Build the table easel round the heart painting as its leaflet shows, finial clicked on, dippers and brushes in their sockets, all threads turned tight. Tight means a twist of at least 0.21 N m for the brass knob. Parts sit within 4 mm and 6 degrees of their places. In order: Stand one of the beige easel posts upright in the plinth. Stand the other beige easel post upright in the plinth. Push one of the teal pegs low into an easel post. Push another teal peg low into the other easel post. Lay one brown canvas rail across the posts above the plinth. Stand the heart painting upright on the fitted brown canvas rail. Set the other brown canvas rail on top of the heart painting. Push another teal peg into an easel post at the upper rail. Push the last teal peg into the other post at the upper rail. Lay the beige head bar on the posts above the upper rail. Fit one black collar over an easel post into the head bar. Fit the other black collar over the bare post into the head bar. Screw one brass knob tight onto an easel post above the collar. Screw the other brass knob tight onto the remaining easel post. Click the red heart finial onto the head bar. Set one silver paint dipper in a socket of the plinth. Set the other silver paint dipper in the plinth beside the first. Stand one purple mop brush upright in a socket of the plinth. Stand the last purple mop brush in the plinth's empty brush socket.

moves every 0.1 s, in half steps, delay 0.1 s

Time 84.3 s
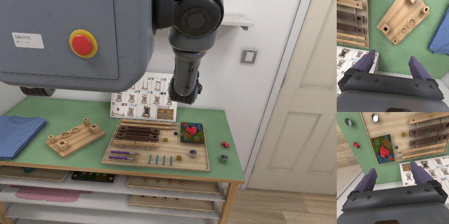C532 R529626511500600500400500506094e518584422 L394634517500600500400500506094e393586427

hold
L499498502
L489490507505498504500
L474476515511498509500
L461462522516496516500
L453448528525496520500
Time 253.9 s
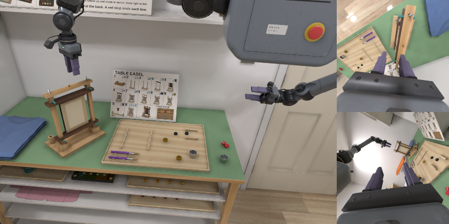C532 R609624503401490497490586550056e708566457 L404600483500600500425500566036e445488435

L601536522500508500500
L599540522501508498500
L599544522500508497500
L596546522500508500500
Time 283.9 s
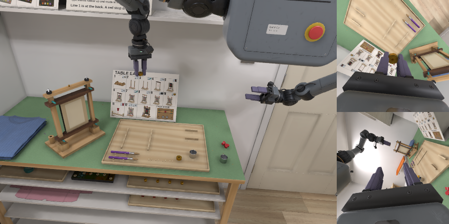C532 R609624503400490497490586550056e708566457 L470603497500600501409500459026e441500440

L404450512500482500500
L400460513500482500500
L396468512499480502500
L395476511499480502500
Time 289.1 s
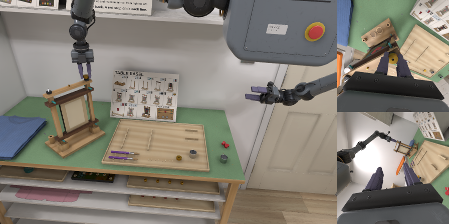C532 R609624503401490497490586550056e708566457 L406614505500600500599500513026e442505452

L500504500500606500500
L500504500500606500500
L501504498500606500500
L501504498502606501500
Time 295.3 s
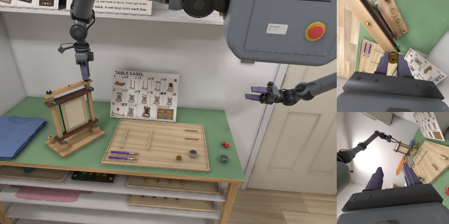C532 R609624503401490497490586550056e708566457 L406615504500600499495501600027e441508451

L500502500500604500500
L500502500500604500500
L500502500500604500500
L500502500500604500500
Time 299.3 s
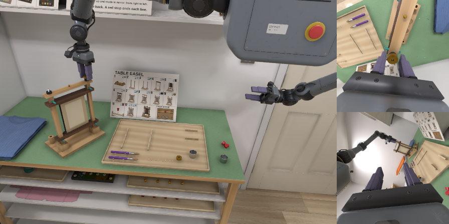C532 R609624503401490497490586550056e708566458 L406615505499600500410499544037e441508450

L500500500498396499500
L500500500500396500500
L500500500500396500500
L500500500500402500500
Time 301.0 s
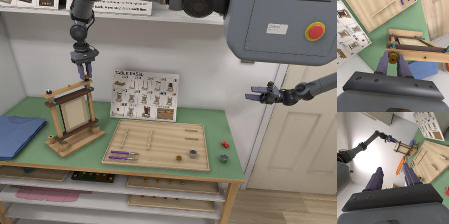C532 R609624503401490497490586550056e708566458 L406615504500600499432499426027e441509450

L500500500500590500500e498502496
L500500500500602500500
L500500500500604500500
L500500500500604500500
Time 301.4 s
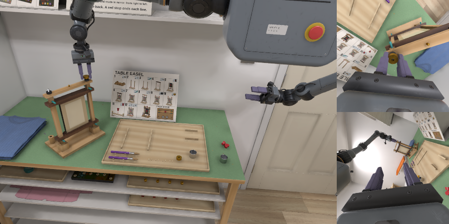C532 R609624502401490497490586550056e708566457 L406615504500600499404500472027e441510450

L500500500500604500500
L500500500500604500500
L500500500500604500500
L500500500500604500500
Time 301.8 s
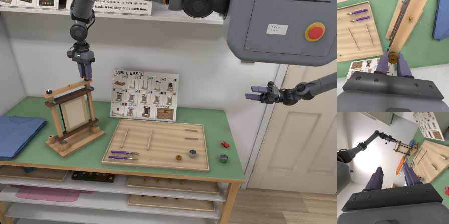C532 R609624503401490497490586550056e708566457 L406615504500600500413500550027e441509450

L500500500500606500500
L500500500500604500500
L500500500500604500500
L500500500500604500500
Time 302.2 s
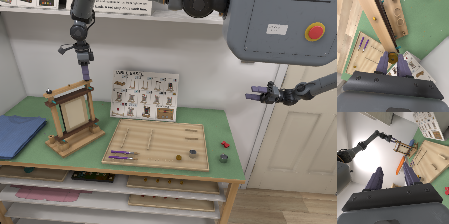C532 R609624503401490497490586550056e708566457 L406615505500600500476500597027e441508451

L500500500500604500500
L500500500500604500500
L500500500500604500500e500500500
L500500500500606500500
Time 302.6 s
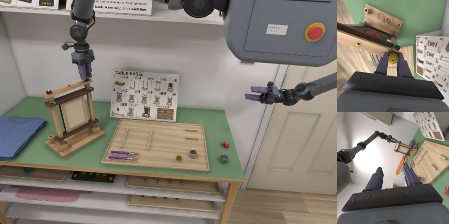C532 R609624503401490497490586550056e708566457 L406615505500600500553500585027e441506451

L500500500500606500500
L500500500500604500500
L500500500500604500500
L500500500500604500500
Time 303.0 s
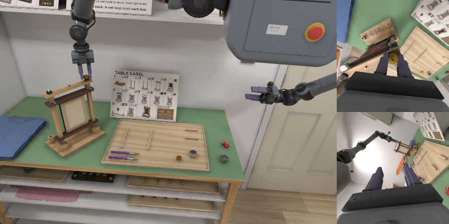C532 R609624503401490497490586550056e708566457 L406615504500600500598500520027e442506452

L500500500500604500500
L500500500500604500500
L500500500502604501500
L500500500502604501500e502490504
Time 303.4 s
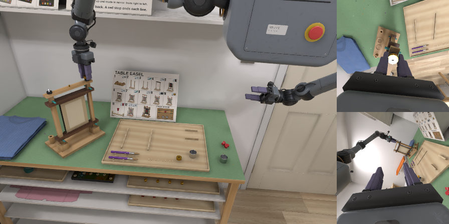C532 R609624503401490497490586550056e708566457 L406615504500600499582500443027e442503454

L499500502500596500510
L499500502500560500509
hold
hold
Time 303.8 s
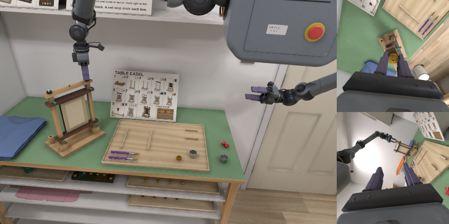C532 R609624503401490497490586550056e708566457 L406615505500600500530500405034e442502455

L500500500500492500500
L500500500500456500500
L500502500500416500500
L500500500500398500500
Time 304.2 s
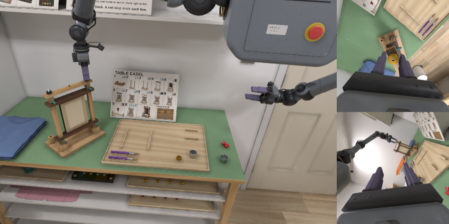C532 R609624503401490497490586550056e708566457 L406615505500600500543500410036e442502454

L500500500500396500500
L500500500500396500500
L500500500500396500500
L500500500500396500500
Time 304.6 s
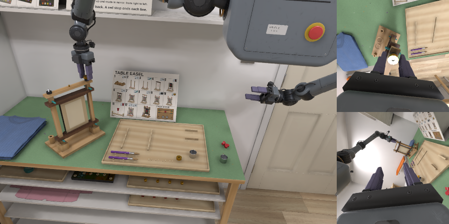C532 R609624503401490497490586550056e708566457 L406615505500600500594500467036e442504453

L500500500500396500500
L500500500500396500500
L500500500500396500500
L502500501500396500500
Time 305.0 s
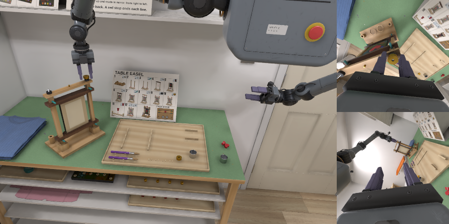C532 R609624503401490497490586550056e708566457 L406615504500600500589500545036e441506452

L500500500500396500500
L500500500500396500500
L500500500500396500500
L500500500500396500500
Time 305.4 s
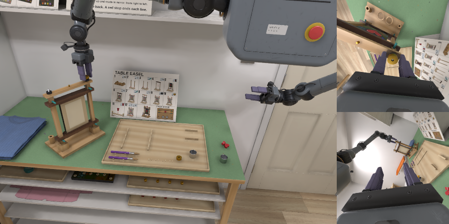C532 R609624503401490497490586550056e708566457 L406615505500600500529500596036e441507451

L498500499500396500500
L500500500500396500500
L500500500500396500500
L500500500500396500500
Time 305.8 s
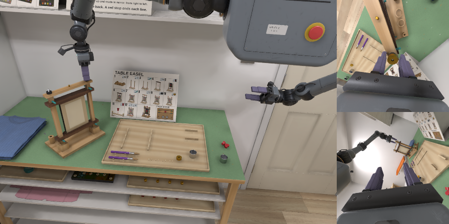C532 R609624503401490497490586550056e708566457 L406615505500600500451500587036e441508450

L500500500500396500500
L500500500500396500500
L500500500501394498500
L501500498501396498500
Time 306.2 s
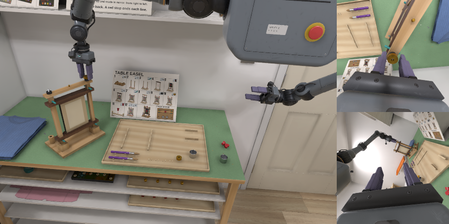C532 R609624503401490497490586550056e708566457 L406615505499600500403499525036e441509450

L500500500500396500500
L500500500498396499500
L500500500500404500500
L500500500500440500500
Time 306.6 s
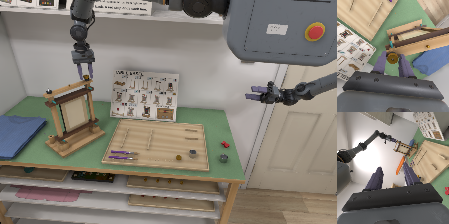C532 R609624503400490497490586550056e708566457 L406615505500600500415500447036e441509450

hold
L500500500500498500500
L500500500500500500464
hold
hold
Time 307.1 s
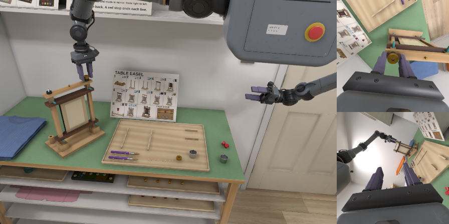C532 R609624503401490497490586550056e708566457 L406615505500600500432500426036e441510450

hold
hold
hold
hold
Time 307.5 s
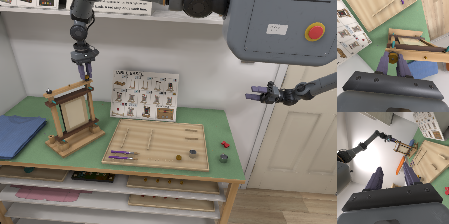C532 R609624503401490497490586550056e708566457 L406615505500600500432500426026e441510450

hold
L501502498500546500500
L501502498500590500500
L500502500500602500500
L500502500500604500500
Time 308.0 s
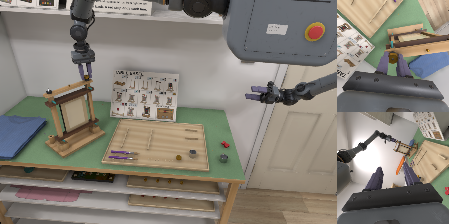C532 R609624503401490497490586550056e708566457 L406615504500600500412500453025e441509450

L500502500500604500500
L500502500500604500500
L500502500500604500500e498504499
L500502500500604500500
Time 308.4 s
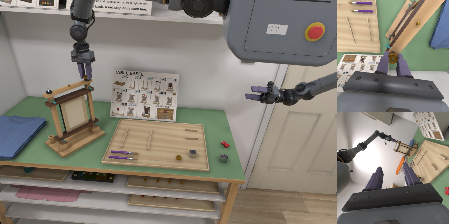C532 R609624503401490497490586550056e708566457 L406615505500600500405500531025e441508450

L500502500499604502500
L500502500502604501500
L500502500502606501500
L502502501500606500500
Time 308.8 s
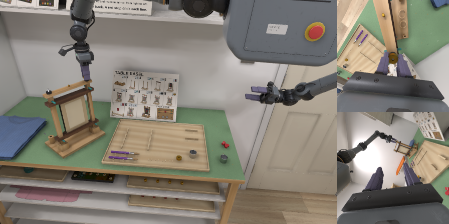C532 R609624503401490497490586550056e708566457 L406615504500600500457500590025e441508450

L500502500500604500500
L500502500502604501500
L500502500502604501500
L500502500500604500500
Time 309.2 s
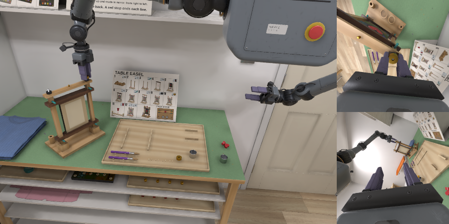C532 R609624503401490497490586550056e708566457 L406615504500600500535500594025e441507451

L499502502500604500500
L500502500500604500500
L500502500500604500500
L500502500500606500500
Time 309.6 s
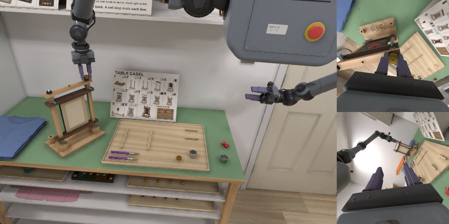C532 R609624503401490497490586550056e708566457 L406615504500600499592500539025e441506452

L500502500500604500500
L500502500500604500500
L500502500500604500500e500498500
L500502500500604500500
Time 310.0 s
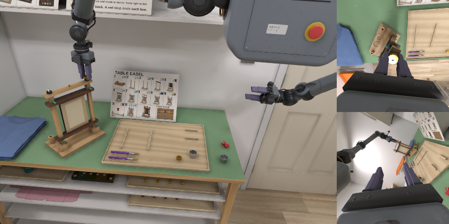C532 R609624503401490497490586550056e708566457 L406615505500600499592500461025e442504453

L500502500500606500500
L500502500500598500511
L503502500500560500500
hold
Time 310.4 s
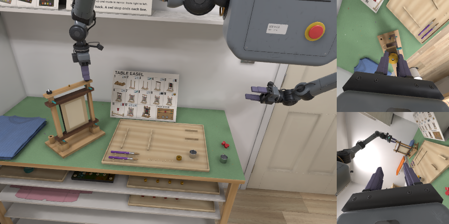C532 R609624503401490497490586550056e708566457 L406615505500600499537500407025e442503454

L500502500
hold
hold
L500500500500492500500
